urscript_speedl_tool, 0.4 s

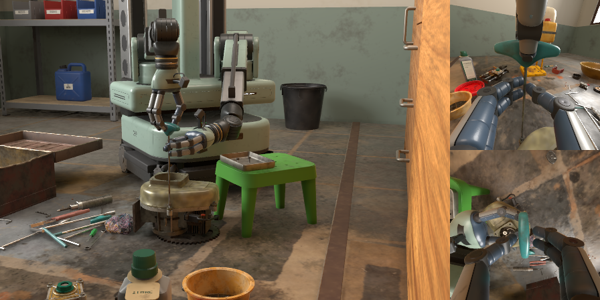R -152 241 1451, 0 100 0, -68 0 -73, 25, tips 0 -22 146, 12 21 146, -12 20 147. L -147 308 1457, -67 11 -74, -74 0 67, 0, tips 0 9 145, 12 -9 147, -12 -9 147. Camera 585, 0 21 98, 100 0 0

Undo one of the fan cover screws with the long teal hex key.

speedl(in_tool([0.000, 0.000, 0.000, 0.00, 0.00, 0.00]), a=5) # right
rq_move(224) # right
set_thumb([0.000, 0.012, 0.002]) # right
set_index([0.000, -0.009, 0.001]) # right
set_middle([0.000, -0.015, 0.000]) # right
speedl(in_tool([0.000, 0.000, 0.000, 0.00, 0.00, 0.00]), a=5) # left
rq_move(255) # left
set_thumb([0.000, 0.016, 0.005]) # left
set_index([0.000, -0.013, 0.006]) # left
set_middle([0.000, -0.012, 0.003]) # left
